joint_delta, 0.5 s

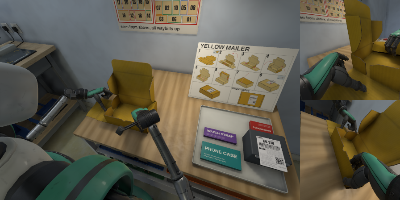R joints 18 41 -22 135 45 -76 2, 407 -101 817, 4 4 -100, 70 71 5, 41, tips 17 18 124, 21 74 125, 4 74 125, -12 77 122, -26 75 109. L joints 16 29 -5 103 85 -58 -23, 514 131 808, 1 -67 -74, -81 43 -40, 70, tips 34 11 123, 15 -106 124, 6 -44 74, -10 -40 66, -21 -39 59. Torso joints 189. Base. Camera 101 -327 1392, 61 30 -73, 35 -93 -9

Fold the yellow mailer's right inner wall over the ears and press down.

R481567568452699554297509t498501500i500502500m500502500r500507499l498508500 L485491504486514504441518t466528483i500501500m500501500r500500500l500500499 T499 B500500500
